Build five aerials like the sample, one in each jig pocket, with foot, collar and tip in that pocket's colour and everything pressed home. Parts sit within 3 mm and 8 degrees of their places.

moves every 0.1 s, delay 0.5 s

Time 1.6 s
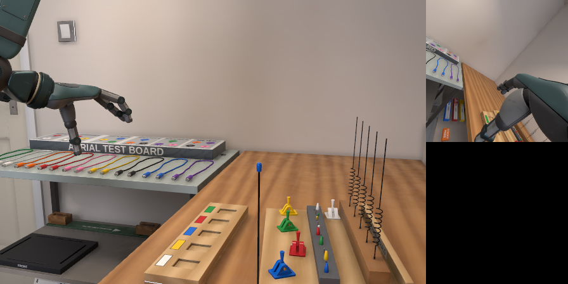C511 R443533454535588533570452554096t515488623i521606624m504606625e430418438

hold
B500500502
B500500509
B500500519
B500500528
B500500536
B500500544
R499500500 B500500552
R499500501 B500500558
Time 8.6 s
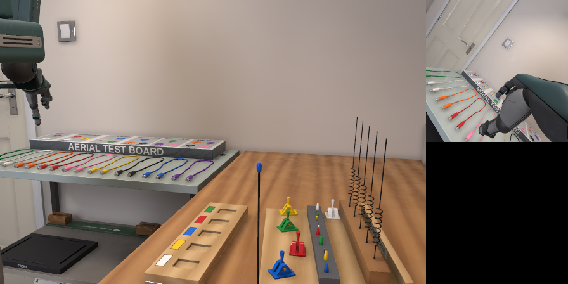C511 R378534555492589544507456590041t515506625i515581626m506543574e386416534

R554503490498518504500t500508498i501488497m500500498
R554503487499518504500t500503499i500497499m500501500
R552504484499518504500t501511498i501492498m500500499
R551504481499518505500t501517496i501488496m500500497
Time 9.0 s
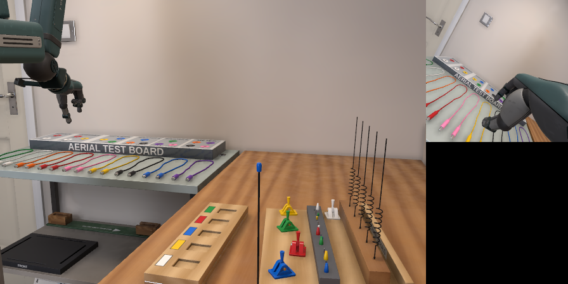C511 R401536556498591542533461586025t515518625i515572626m506543574e403415531

R550504478499518505500t499499501i499506501m500500501
R549504475499518504500t499493502
R547504472500517504500
R545504470500517504500
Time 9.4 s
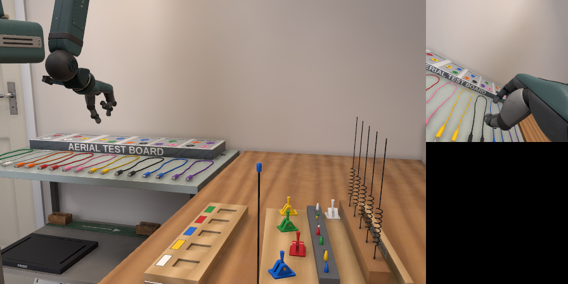C511 R424537551502592540558466574016t515524624i516565624m506544573e420414524

R544504468500518505500
R543505465501518505500
R540505462501518504500
R538504460501517504500
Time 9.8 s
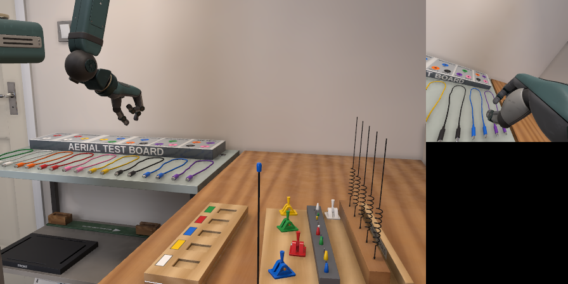C511 R445539542506592538578472556015t515526624i515568625m506544574e434413515

R536504458501517504500
R533505457501517504500
R531505455501517504500
R529505453502517504500
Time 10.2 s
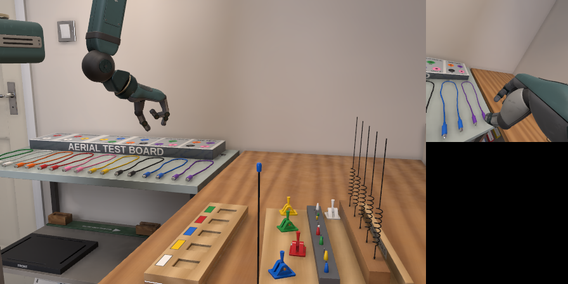C511 R465542526509592538593478530018t515524624i515570625m506544574e445413502

R525504451502518504500
R522505449502517504500
R520505449502517503500
R518505448502517503500
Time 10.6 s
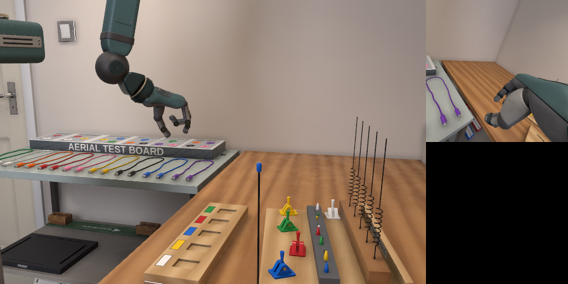C511 R478544511512592537598484508018t515524624i515570625m506544574e454413488

R515505447503517504500
R514505447503517503500
R512505448503517503500
R509504453502515503500
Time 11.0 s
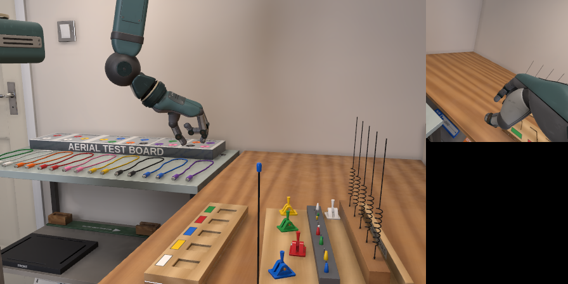C511 R489546490516592536598490481018t515524624i515570625m506544574e459414473

R507503463501511502500
R505502474501507501500
R502501487500504500500
hold
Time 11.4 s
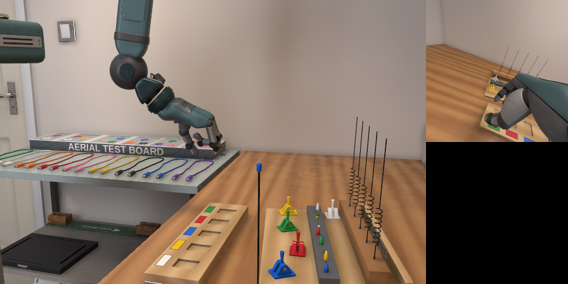C511 R496548468521591536590497456018t515524624i515570625m506544574e461414457

hold
hold
R508503496497498498500
R516508492495496496500
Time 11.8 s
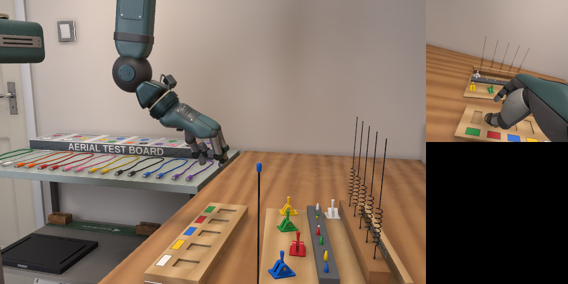C511 R499549455524591535583500444018t515524624i515570625m506544574e461415450

R524513489492495494500
R531515486490494493500
R533516484488493492500
R531516485488494492500
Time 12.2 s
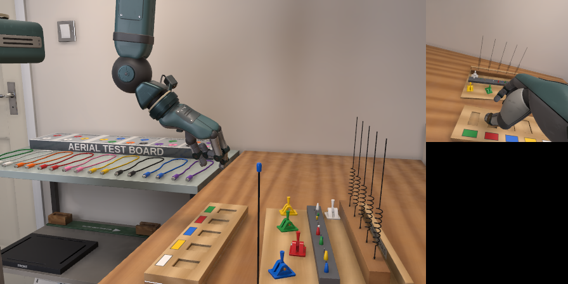C511 R500550454525591534583498444018t515524624i515570625m506544574e462416449

R525513488490495493500
R518509491493497495500
R509504495
R503501498499500499500
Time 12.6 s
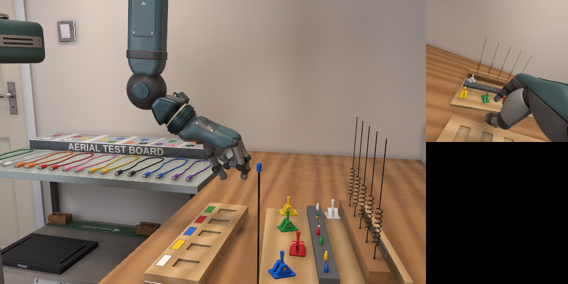C511 R513556448531592523587482453018t515524624i515570625m506544574e465426447

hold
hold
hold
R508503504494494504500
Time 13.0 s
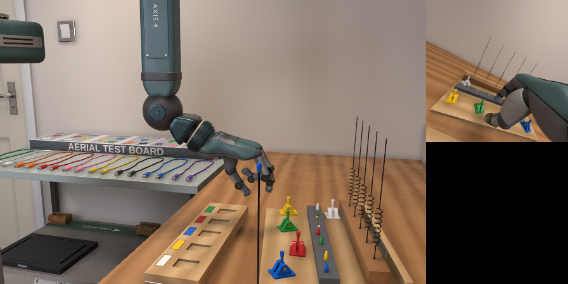C511 R521560444537592515587472460018t515524624i515570625m506544574e467433445

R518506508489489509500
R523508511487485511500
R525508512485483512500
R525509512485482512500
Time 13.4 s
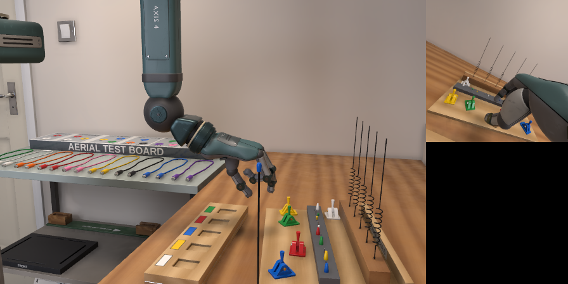C511 R521560444537592515587471461018t515524624i515570625m506544574e467433445

R524510512486482511500
R518512509487483510500
R512513507490486509500
R505509504494492505500
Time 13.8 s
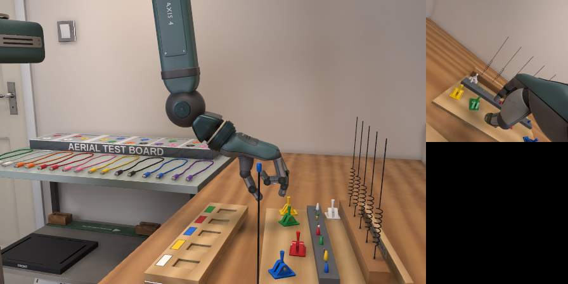C511 R530564447521598502597480485018t515524624i515570625m506544574e468433449

hold
R500500500500500500500
hold
hold
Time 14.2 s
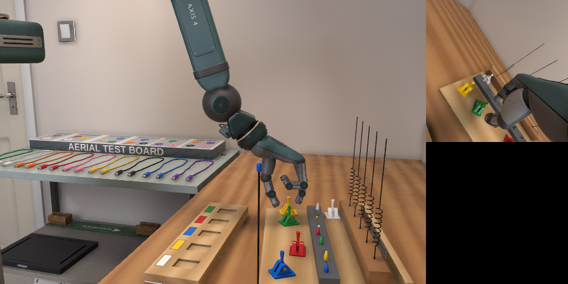C511 R537569451506599487599495512018t515524624i515570625m506544574e469438452

R502508503
R504516505500499500500
R503519504
R501518502
R500511500
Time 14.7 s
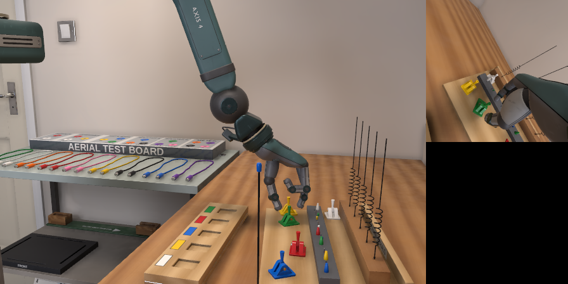C511 R538570451505599485599497514018t515524624i515570625m506544574e469439452

hold
hold
hold
Rt500511500i500490500
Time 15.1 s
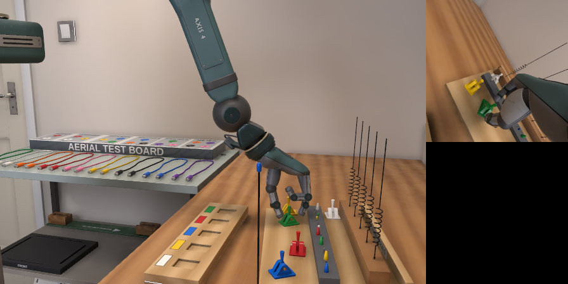C511 R539577452505599485599497515018t515524624i515570625m506544574e470446453

Rt500503500i500499500m500500499
Rt500504500i500498500m500500498
Rt501504499i501498499m500500497
Ri500497500
hold
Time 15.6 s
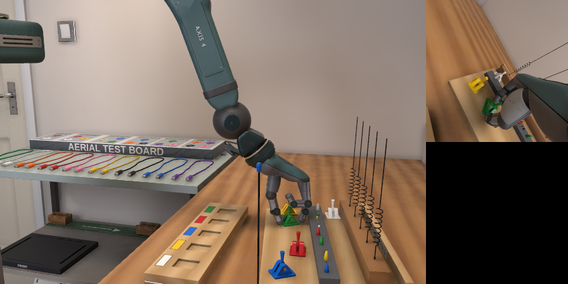C511 R539578452505599485599497515017t515524625i515568625m506544574e470447453

Rm500500499
hold
R499501500504505500500
R499501499510513501500
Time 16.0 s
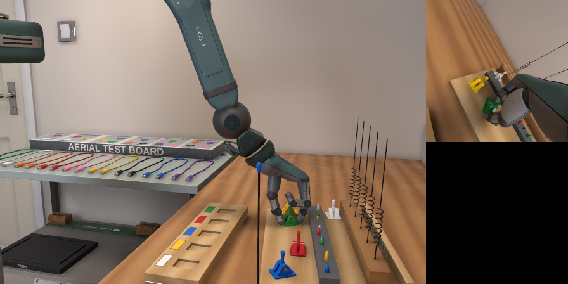C511 R539578452505599485599497515011t515528624i515566625m506544571e470447453

R498501497514519501500
R497502496517522499500
R496502496518524498500
R496502496518524497500
R495503497519524495500
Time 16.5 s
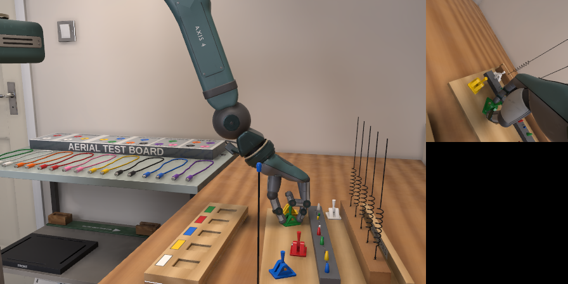C511 R539578452504600492600496506010t514530624i515565625m506544571e470447453

R494503497519523493500
R494504497518521491500
R494504497516518491500
R496503498512513493500
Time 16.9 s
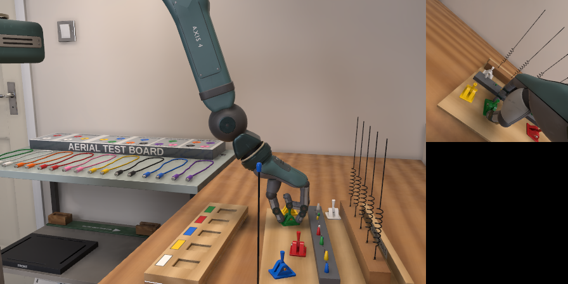C511 R538578452508598516596496472010t514530624i515565625m506544571e470447451

R498502499506506496500t500501500
hold
hold
hold
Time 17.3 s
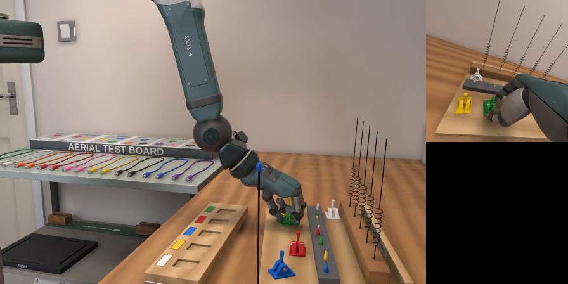C511 R536578452528589535582497443009t515531624i515565625m506544571e470450449

Rt499499501m500500501
Rt499497501i500501500m500500502
Rt499495500i500502500m500500503
Rt499494500
Rm500500502
R500499500t499494501i500501500
R500494501496496502500t499494501
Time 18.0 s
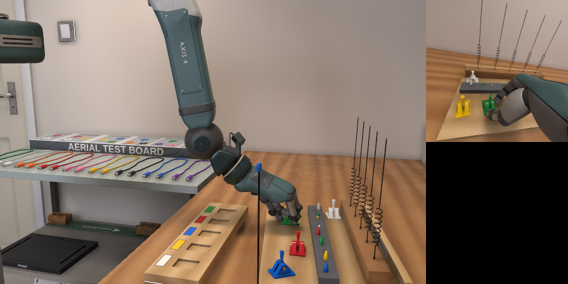C511 R536578452533586538579497439007t516532624i515564625m506544571e470451449

R501490502492491505500t499495501
R502491503488487506500t499500500
R503494502487485506500t500502500
R502498502488486506500
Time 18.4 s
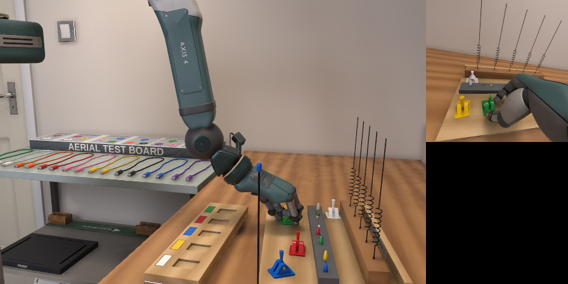C511 R536578452532587538579497439013t515527624i515567625m506544574e470451449

R502499502491489504500
R501499501495493502500
R500499500498498501500
hold
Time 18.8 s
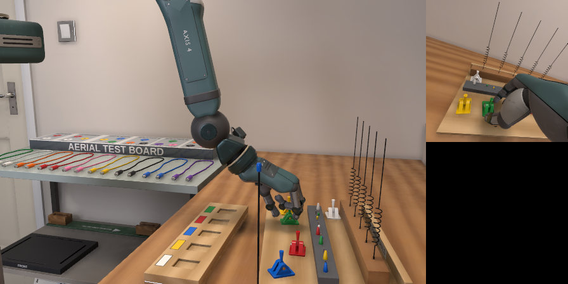C511 R536575452520594528589495454015t515525624i515567625m506544574e470445450

hold
R500494501t500497500i500503500
R500487501
R502482501498498501500t500498500
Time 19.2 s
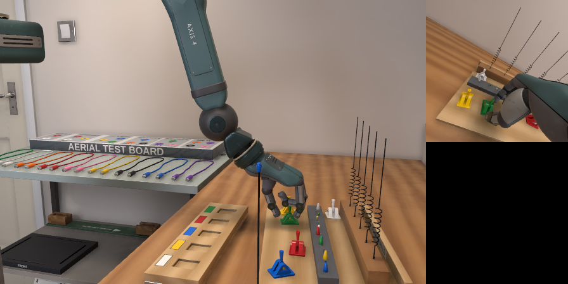C511 R537575452513597521593495464014t515526624i515567625m506544574e470444450

R505481501497496502500
R506490502495493503500
R506502503493491503500
R504504502495494502500
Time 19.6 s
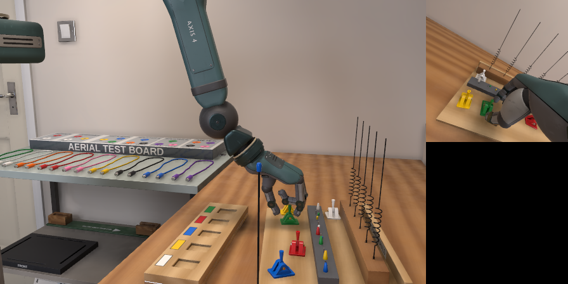C511 R537572452513597521593495464017t515524624i516569625m506544574e469442450

hold
hold
R499510502498497501500
R500519503497495501500
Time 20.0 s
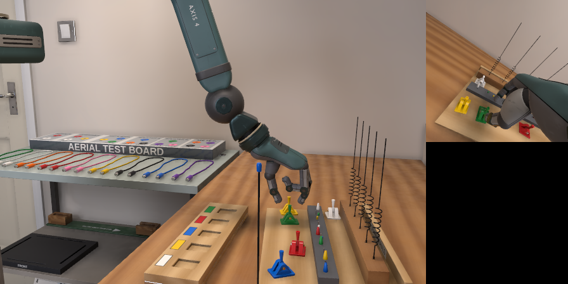C511 R539569453508599515596496474018t515524624i516570625m506544574e469438451

R500521502498497501500
R500518500499499500500
R499511500
hold
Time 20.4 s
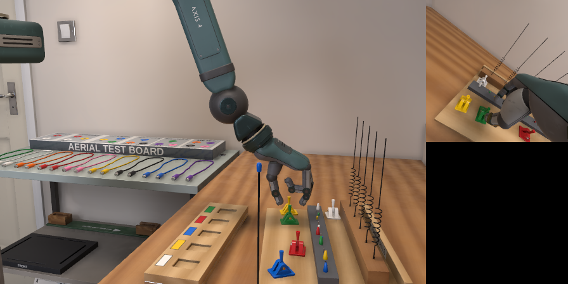C511 R539570453506599512597497477018t515524624i516570625m506544574e469440452

hold
hold
Rt500506500i500490500
hold
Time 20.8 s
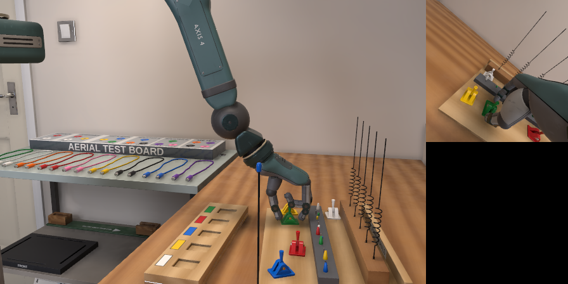C511 R539578453505599511598497480018t515524624i516570625m506544574e470447452

Rt500506500i500495500
Rt500505500i500501500
Rt500502499i500495499m500500499
Rm500500498
Rm500500497
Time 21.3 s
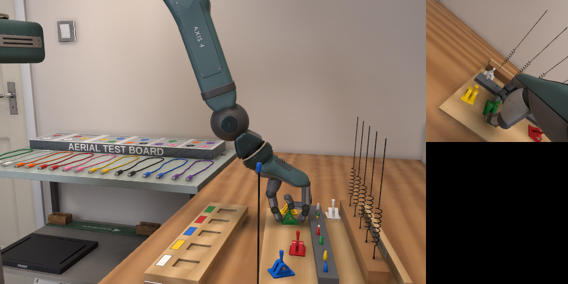C511 R539578454505599511598497480011t515528625i515564626m506544574e470447452

Rt501503499i501496499
Rm500500498
hold
R499501499502503500500
R498501499507509498500
R497501499511513497500
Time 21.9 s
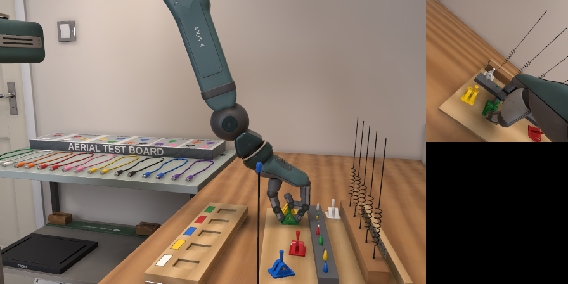C511 R539578453505599511598497480009t515529624i516561626m507544571e470447452

R496501498513516496500
R495502498514517494500
R495502498514517493500
R495502499514515493500
R495502499512513493500
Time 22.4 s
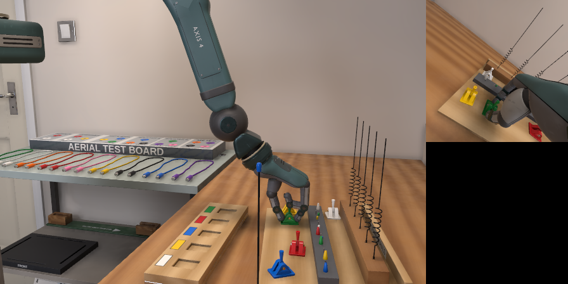C511 R538578453509598517596496472009t515529624i516562626m507544571e470447451

R496502499509509494500
hold
hold
hold
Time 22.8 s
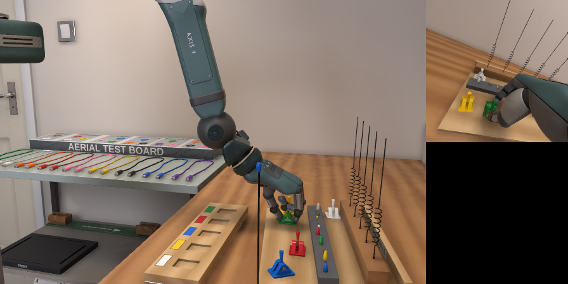C511 R537578453523592532586497448009t515529624i516562626m507544570e470449450

Rt500501500i500498500
Rt500501500i500499500
Rt500498500i500502500
Rt500497500i500503500
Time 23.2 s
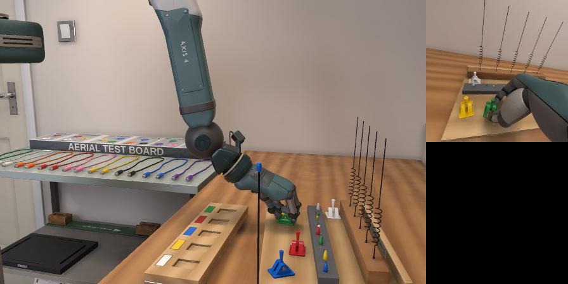C511 R536578453533586539579497439009t515529624i516562626m507544570e470451450

Rt500497500
Rt501500500
Rt500501500i499502500
Ri499502500
R501498500498498502500
R502492501493493504500i499503500
R503490501489489506500i500503500
R502494501487486507500i500502500m500500502
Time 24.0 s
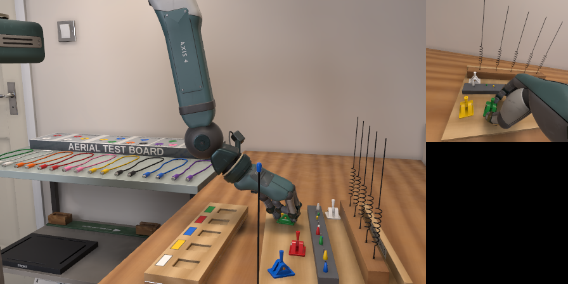C511 R536578453533586539579497439012t515527624i516564626m507544570e470451450

R502497502487486506500
R502498502489487504500t500499500i499500500m500500502
R501499502493491503500m500500502
R500500501497496501500i500499500
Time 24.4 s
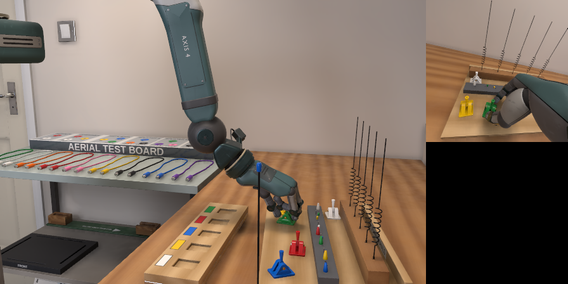C511 R537576453525591533585496447013t515527624i515567626m507544570e470447450

hold
R500500500500500500500
hold
R501500501t500504501i500494500
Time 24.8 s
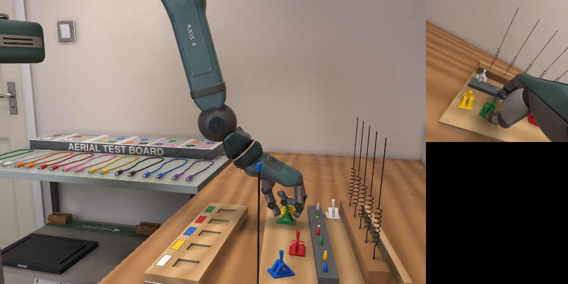C511 R537575453514597522593495464014t515527624i515568626m507544573e470444451

R502500501
R502501501501501500500t500505500i500494500
Rt500506500i500494500
Rt500506500i501494500
R500499500t500505500i501493500
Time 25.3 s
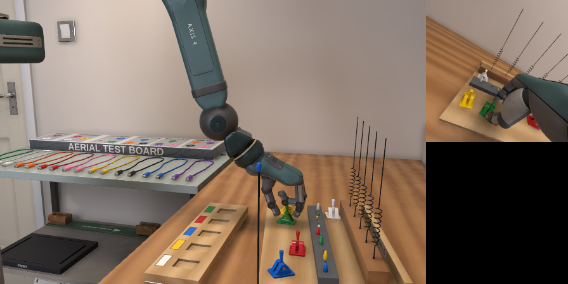C511 R537575454513597521594495465011t515528625i515564626m507544574e470444451

Rt500506499i501493499
Rt500504498i500495498
Rt501505498i501496498m500500498
Rm500500497
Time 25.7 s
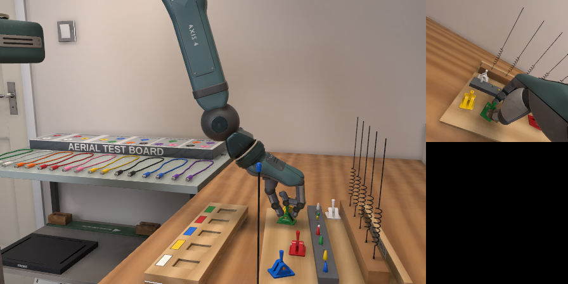C511 R537576454513597522593495464002t515534625i516558626m507544574e470445451

Rm500500497
Rm500500497
R500499500
R500496500
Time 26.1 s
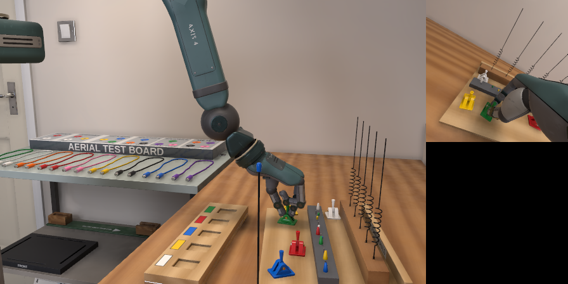C511 R537575454513597522593495464000t515536624i516555626m507544573e470445451

R500493500
R500491500
R500491500
R500491500
R499493500
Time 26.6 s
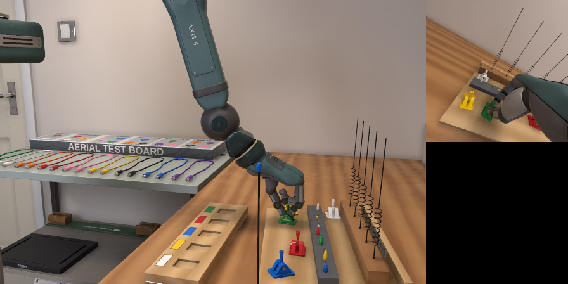C511 R537575454513597522593495464000t516537624i517555626m507544569e470444451

R500496500
hold
hold
hold
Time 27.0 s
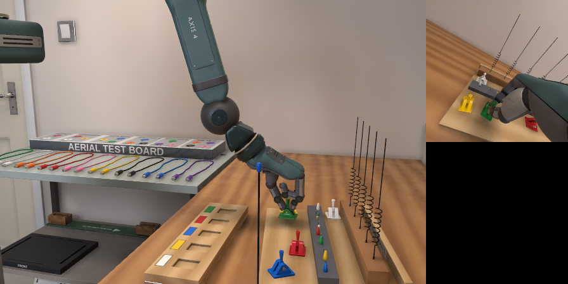C511 R537571454513597522593495464000t516537624i517555626m507544569e469441451

R489499504500499500500
R476497507499498500500
R464495510499497501500
R457495512499497501500
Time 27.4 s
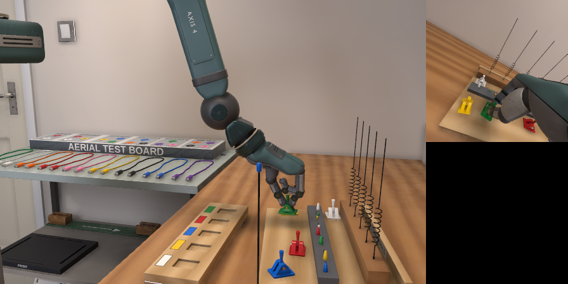C511 R538570454513597522593495464000t516537624i517555626m507544569e469440451

R453497514500497501500
R455499514500497502500i500495498m500500499
R465504511500497501500t500504499m500500498
R476508508500498501500
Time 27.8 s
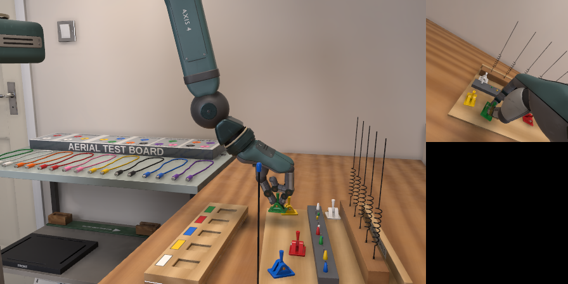C511 R528569456513597521594495467000t516537624i517555626m507544569e469435453

R488506504m500500498
R496502502i500497499
Rt500503499
Rm500500501
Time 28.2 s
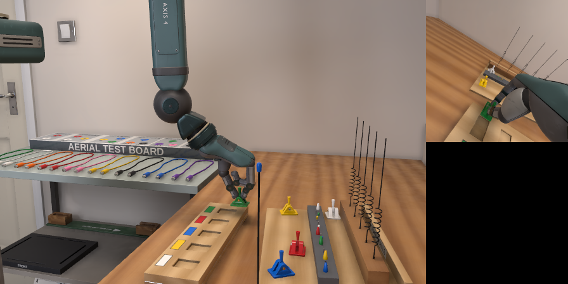C511 R510568461511597521596496471000t516537624i516554625m507544568e468431455

Rt501503499
R501503500500500501500
R500507500500500503500
R500508500
